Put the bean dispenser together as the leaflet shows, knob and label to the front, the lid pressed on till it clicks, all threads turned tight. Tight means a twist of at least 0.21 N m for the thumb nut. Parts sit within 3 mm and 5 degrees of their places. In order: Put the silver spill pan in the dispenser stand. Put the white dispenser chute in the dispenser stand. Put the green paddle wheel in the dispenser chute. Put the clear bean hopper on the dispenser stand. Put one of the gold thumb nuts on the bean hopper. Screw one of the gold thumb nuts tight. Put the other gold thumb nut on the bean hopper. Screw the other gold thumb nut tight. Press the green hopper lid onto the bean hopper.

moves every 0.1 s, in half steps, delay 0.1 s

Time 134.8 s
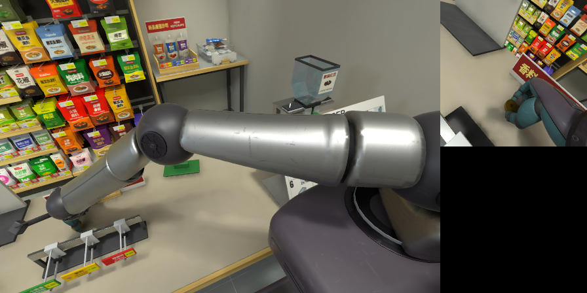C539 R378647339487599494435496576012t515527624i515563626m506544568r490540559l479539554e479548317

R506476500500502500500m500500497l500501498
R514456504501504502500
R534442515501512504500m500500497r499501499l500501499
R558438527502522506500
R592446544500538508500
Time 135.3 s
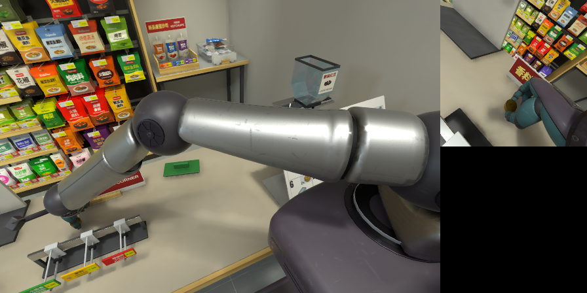C539 R380642340486599495437495577012t515527624i515563626m506544564r490541557l479541552e480541318

R617454557501552510500m500501499r500501499l500501499e512392463
R637460570501560512500e514402454
R645462574502566514500e515416452
R647462575502566514500
R647462574502568514500
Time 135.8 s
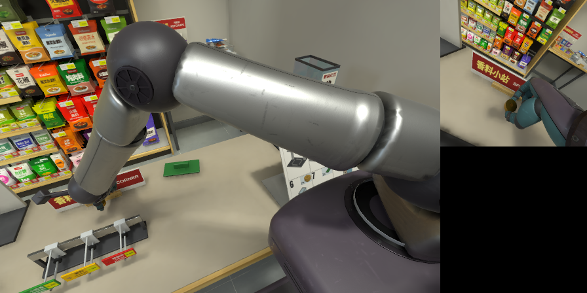C539 R402633351478597501467491594013t515527624i515563626m506545562r490542556l478542551e482519311

R645460574500568513500
R644458572500568513500e525444501
R644456572497568511500e530446510
R643456568497568509500
R643454566495570510500
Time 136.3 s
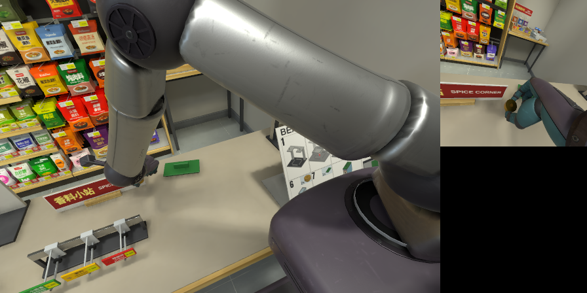C539 R431624367471595513515491598013t515527624i515563626m506545562r490543556l478542551e487506308

R643452566494570508500
R642448565492570509500e548446544
R641448563492570507500
R641446563490570507500
R641446563490570507500
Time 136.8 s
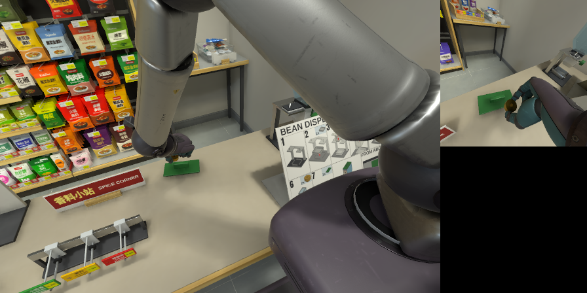C539 R460614381474594523560497580013t515527624i515563626m506545562r490543556l478542551e497494316

R640446563488570508500e566456554
R640444563488570508500
R640444563488570508500
R640446563490568507500
R640448563489564505500e566476547
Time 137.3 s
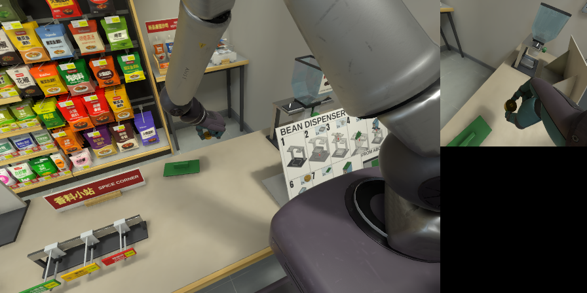C539 R488603395481594527591506541013t515527624i515563626m506545562r490543556l478542551e511484327

R641450563488558503500e561482543
R641452563489552499500e564486546
R644456564489546497500e570492554
R646460563488538493500
R646462565487530491500
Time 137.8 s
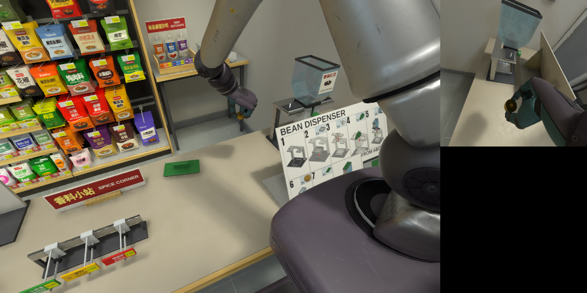C539 R517594408491596526600510501013t515527624i515563626m506545562r490543556l478542551e525480336

R646466563488524489500
R645468561488518487500
R642470558488516487500
R633476555488514487500
R604496542491510490500t501524492r500501500
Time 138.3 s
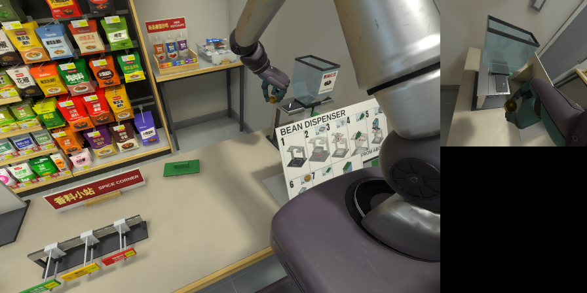C539 R547587421502598517598501482013t515527624i515563626m506545562r490543556l478542551e537482346

R573516529494508493500e525528543
R540528515e516524533
R519526507e509518522
hold
R501506498
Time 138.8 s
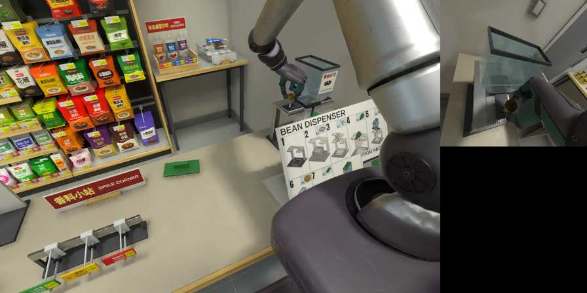C539 R563589427507599512597496477013t514527624i515563626m506545562r490543556l478542551e542486354

hold
hold
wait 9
Rt503524492
hold
R499500498
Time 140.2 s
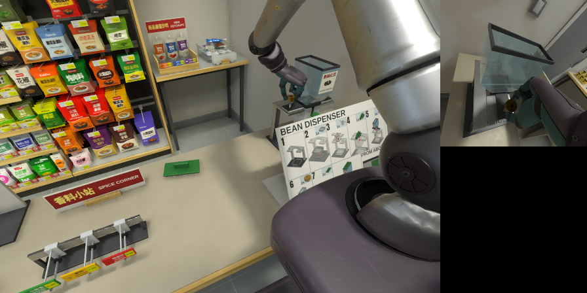C539 R563590427507599512597496477013t514527624i515563626m506545562r490543556l478542551e542487354

hold
hold
R501502498
R501506498
R503510495
R501512496
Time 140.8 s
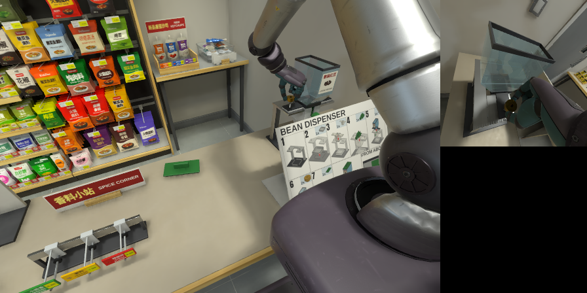C539 R562591427507599512597496477013t514527624i515563626m506545562r490543556l478542551e542487355

R501512498
R501512498
R501512498
R501514498
R502514499
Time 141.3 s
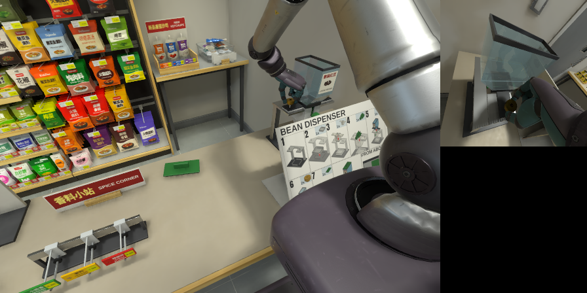C539 R562594426507599512597496477012t514527624i515563626m506545562r490543556l478542551e542488356

R502514499
R502510499
R501506498
R501498498
hold
hold
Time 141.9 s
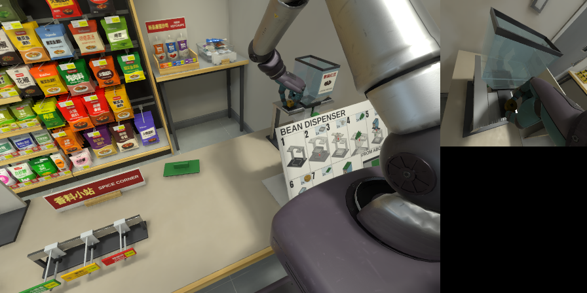C539 R562596426507599513597496477012t514527624i515564626m506545562r490543556l478542551e541489357

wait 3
R502498499501484498500t503517496i503483495
R502498499501470496500t501505499i501495499
R502498499500460494500t500499500i500501500
R502500501500456494500t499497500i500503500
R500502500502456493500t499495500i500506500m500500501
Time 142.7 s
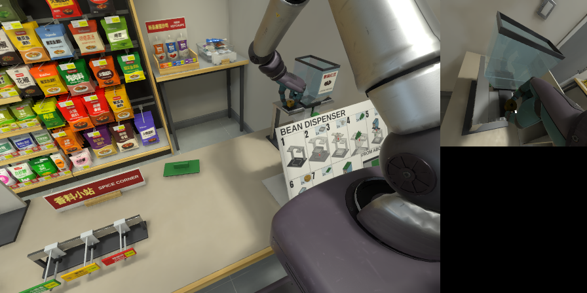C539 R562596426507599514599494490014t515526624i515565626m506545562r490543556l478542551e541487355

R499502498503456495500t499482500i500519499m500500502r500500503l500499501
R497500497503456495500t500480499i500520499m500498507r500498506l501498505
R494500495501456496500t501487499i500514499m500499508r500496505l500498504
R494500495500454494500t501496500i500505500m500499508r500498505l501498506
R494502493500454494500m500500505r500501503e487484477
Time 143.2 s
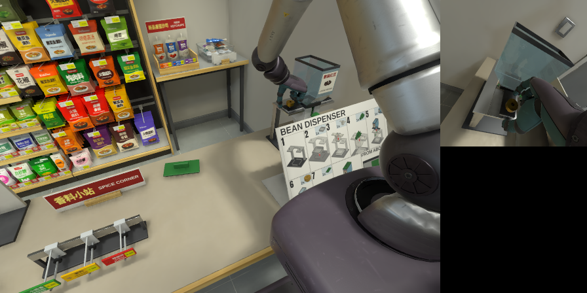C539 R562596427506598517597490521043t515507624i515585625m506544568r490541561l478540554e541483350

R496502493502454493500m500500503r500501503l501500504
R493502492501458496500m500500502r500500502l500500502
R488502487501470498500
R482502480r500499501l500500501
R482500468
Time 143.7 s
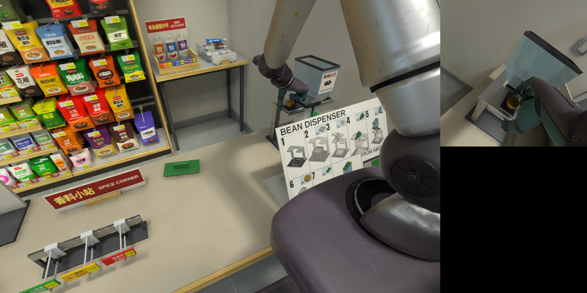C539 R560597426505598519586486549043t515507625i515586625m506544574r490541565l479539559e539480346

R488500458
R484500453
R473500458i500496500
R459498475i500494500
R450500494i501493500
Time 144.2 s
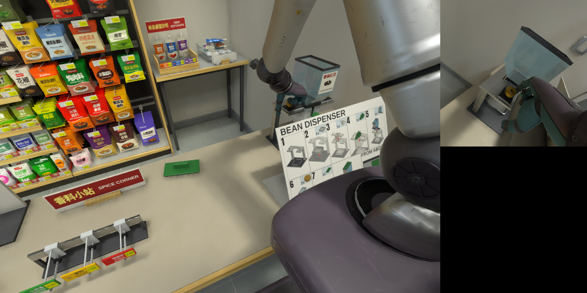C539 R557597418505598519585486551045t515507625i514591625m506544574r490540566l479539560e537478342

R456500519i502493501
R467500537i503494501
R491500547
R515500544i501501500
R534498530i500503500
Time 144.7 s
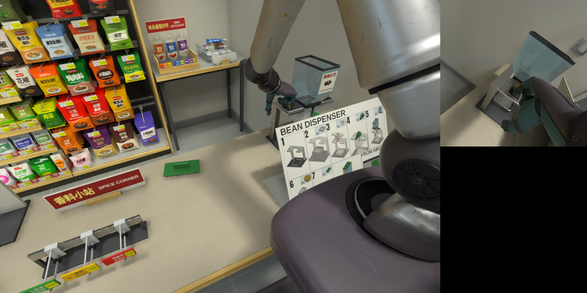C539 R549597422505598519585486551041t515507625i516583626m506544574r490540566l479539560e535480343

R546498514i499504500
R550498492e507496496
R548498471i498507499
R530498454
R509498445i497500499
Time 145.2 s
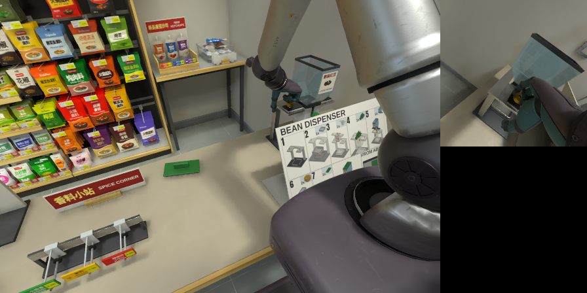C539 R556597425504598519584486552044t515508625i518589626m506544574r490540566l479539560e537480345

R480500454i497496500
R462500470i498494500
R452500491i499494501
R454500514i501494501
R466500533i502494501
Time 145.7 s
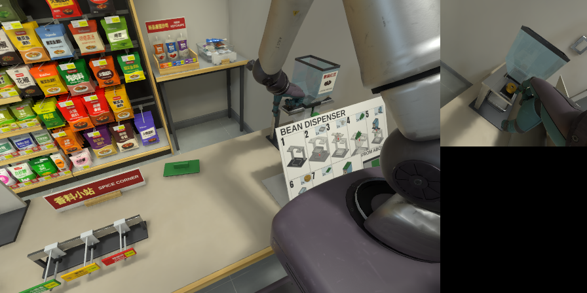C539 R553597417505598519585486551045t515507625i512590624m506544574r490540566l479539560e535478341

R479500550i503494501
R508502548
R531500535i502501500
R546498514
R551498495i500504500
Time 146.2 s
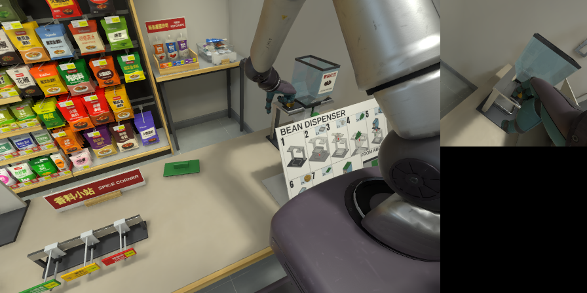C539 R550597425505598519585486551040t515507625i515582626m506544574r490540566l479539560e536481345

R546498474i499506500
R535500456i498507499e497486482
R513500446
R485498448i497498500
R463500467i497495500
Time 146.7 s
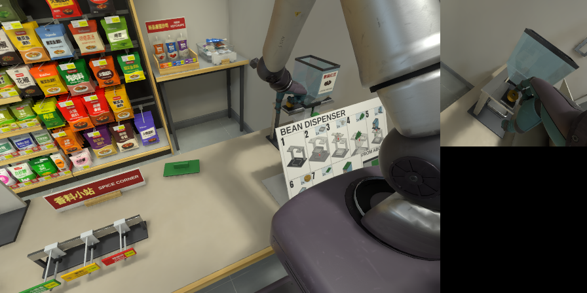C539 R558597421504598519585486551045t515508625i516592625m506544574r490540566l479539560e537479343

R452500485i498493500
R453500510i500491501
R460500528i502491501
R476500545i503491501
R496500556i503496500
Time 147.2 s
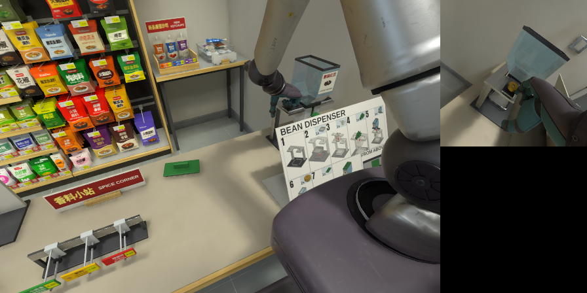C539 R551597418505598519586486550042t515507625i512586625m506544574r490540566l479539560e535479342

R526502538i502501500
R542498521i501504500
R547498497i500505500
R548498478i499507500
R536498460i498508500
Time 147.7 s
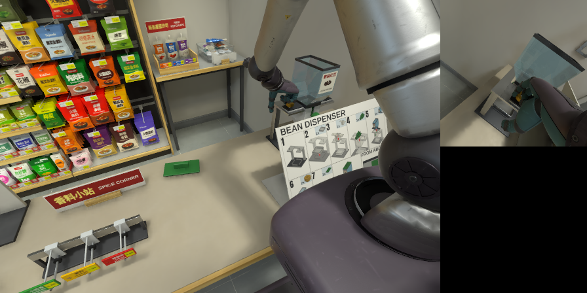C539 R553597426504598519584486552040t515508625i517581625m506544574r490540566l479539560e536481346

R522498446e491486476
R491498448i497498500
R467500460i497496500
R454500484i498495500
R451500504i500493501
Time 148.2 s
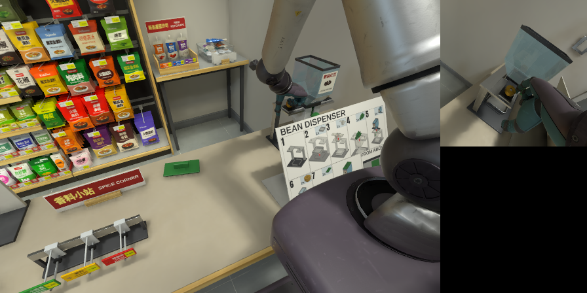C539 R556597418505598519585486551046t515507625i514592625m506544574r490540566l479539560e536478341

R459500525i502492501
R471500542i503492501
R491500555
R521502544i502500500
R540498524i501503500
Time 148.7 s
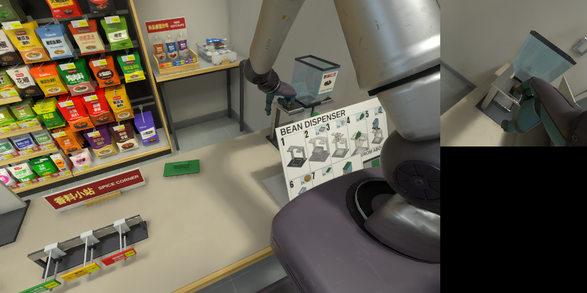C539 R549598422505598519585486551041t515507625i514582626m506544574r490540566l479539560e534481344

R549498502i501504500
R549498481i499507500
R541500463i498507499
R523500450i498505499
R497498447i497499499
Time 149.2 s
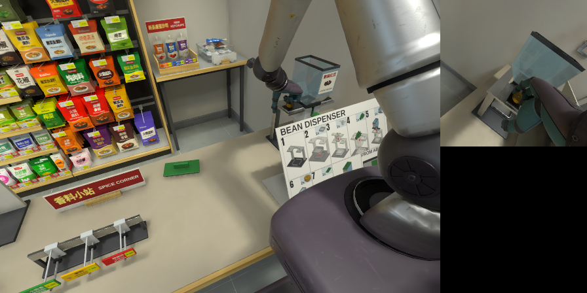C539 R556598424504598519584486552044t515508625i518590626m506544574r490540566l479539560e537480345

R471498458i497496500
R455500476i498494500
R452500500i499492501
R456500519i501491501e483514507
R470500538i503492501e488518516
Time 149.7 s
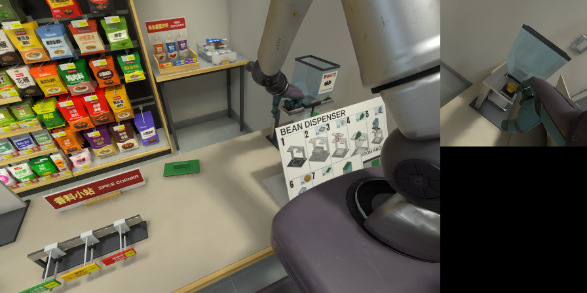C539 R553598417505598519585486551045t515507625i512591624m506544574r490540566l479539560e535479342

R480500554i503492501
R511502551i503498501
R537500533i501501500
R548498507i501504500
R549498488i500505500
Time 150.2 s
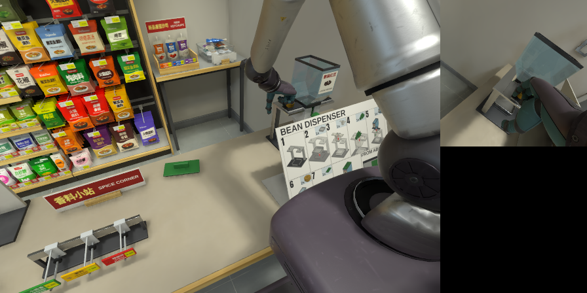C539 R551598425505598519585486551040t515507625i516580626m506544574r490540566l479539560e535482345

R539498482i499508500
Ri498507500
hold
Ri497500499
Ri497498499
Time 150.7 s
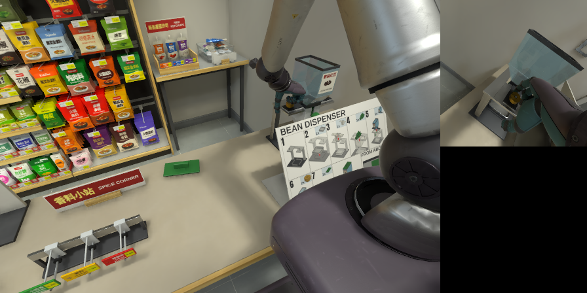C539 R558598424504598519585486551044t515508625i516590626m506544574r490540566l479539560e537480345

hold
Ri499497500
Ri500496500
R500498492
R500498487i501495501
R499498484
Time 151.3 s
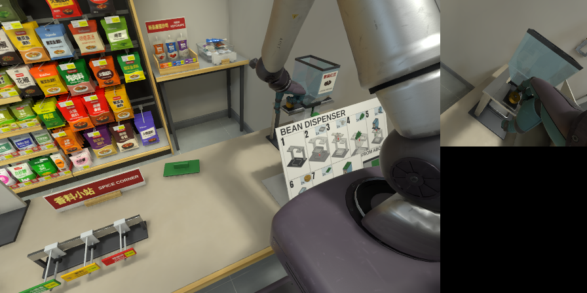C539 R557598424505598519585486551044t515507625i514589625m506544574r490540566l479539560e537480345

R499498482i501494501
R497498482i500492500
R495498483i500491500
R492498481i500490500
R491498482i501490500
